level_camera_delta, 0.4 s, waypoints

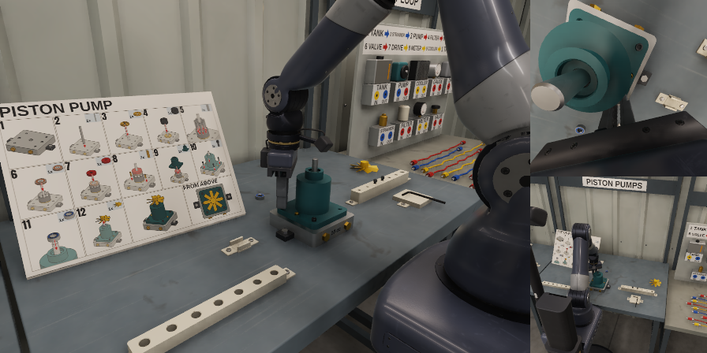R 39 297 660, 0 100 0, -19 0 -98, 8. Base. Camera 352, 0 34 94, 100 -1 0

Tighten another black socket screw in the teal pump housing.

R502500502500556500515 B500500500
